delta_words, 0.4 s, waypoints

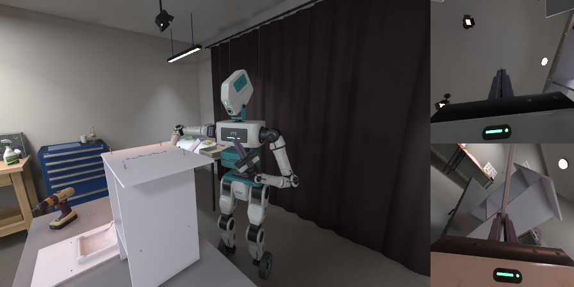R -278 377 1029, 27 11 -96, -70 -66 -27, 9. L 96 188 892, -45 -87 -21, -83 49 -26, 2. Base. Camera 703, -1 22 98, 100 3 0

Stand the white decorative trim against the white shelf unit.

R right 9 down 10 near 11 tipaway 7 ccw 11 tipright 26 close 9 L right 1 cw 1 close 2 B500500500
